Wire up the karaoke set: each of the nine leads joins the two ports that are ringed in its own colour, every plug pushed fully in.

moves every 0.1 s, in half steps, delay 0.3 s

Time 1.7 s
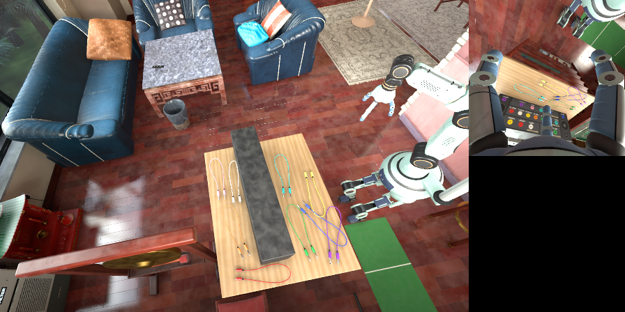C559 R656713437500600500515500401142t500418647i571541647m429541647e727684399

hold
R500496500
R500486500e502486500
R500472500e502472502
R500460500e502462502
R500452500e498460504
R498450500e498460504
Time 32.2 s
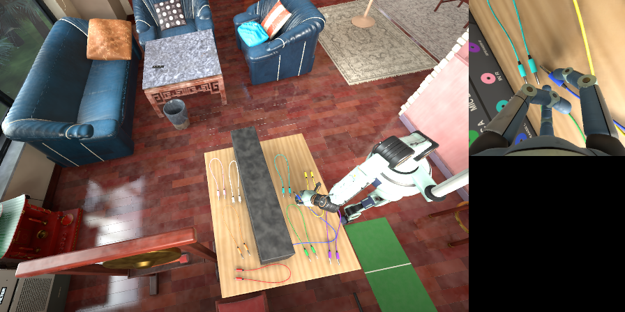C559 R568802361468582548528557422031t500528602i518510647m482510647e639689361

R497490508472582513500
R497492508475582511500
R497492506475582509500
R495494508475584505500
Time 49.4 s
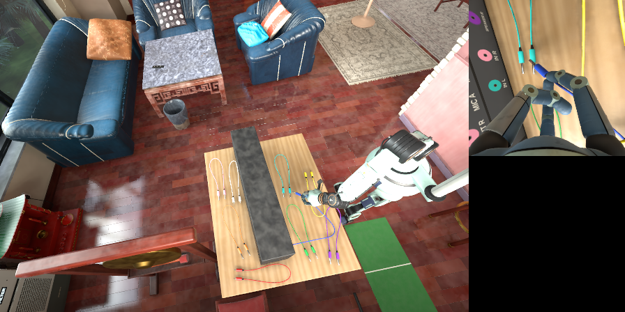C559 R572799357456580540559559446011t500528600i510502645m500503641e644681361

Rt500500501m501499500
Rt500501501
R501496506t500501502
R502486514t500501502
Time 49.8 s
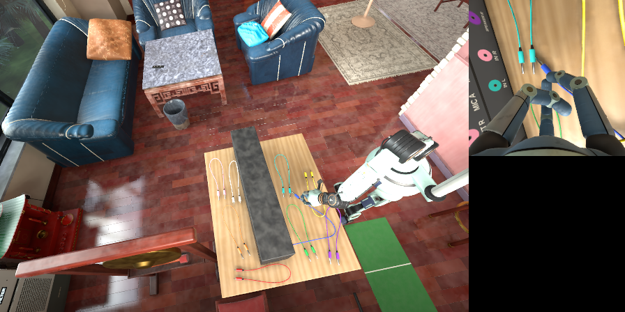C559 R572799357456580540559559446011t500527600i508503645m495502644e644681361

R505490531505502494500
R509510551512500483500t500499498
R510528553515500477500
R508536541512500479500
R505534525507500487500
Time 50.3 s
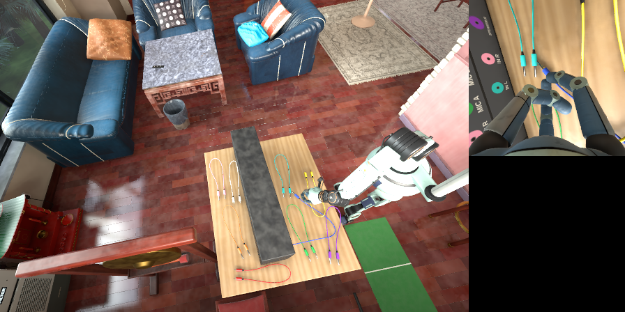C559 R573798363459581542561559447012t500528602i508503645m495501644e644680364

R503526512505500492500
R500516504t500500501
R500510500t500501501
Rt500501502
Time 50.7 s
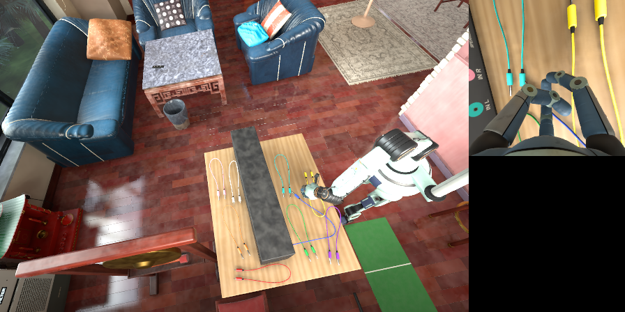C559 R575805371470582549569554452011t500527599i508503645m495501644e639686365

R500502500t500501502
Rt500500501
R500500500t500499498
hold
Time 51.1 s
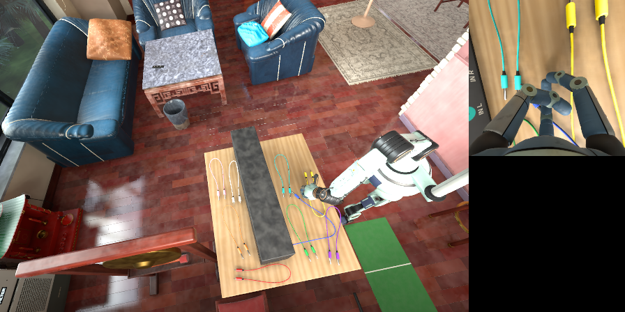C559 R575807371470582549569554452012t500528601i508503645m495501644e639687364

Ri506505502m492506503
hold
hold
hold
Rt500501501
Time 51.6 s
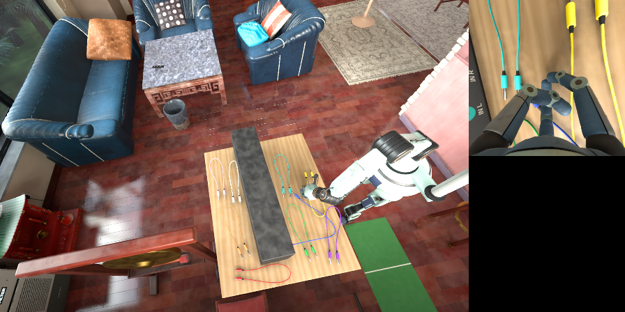C559 R575807371470582549569554452018t500527599i511506646m490505646e639687364

Rt500501502
Rt500501502
Rt500500502
Rt500500501
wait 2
R500482496498498502500
R503462488495496508500
R508450467490490519500
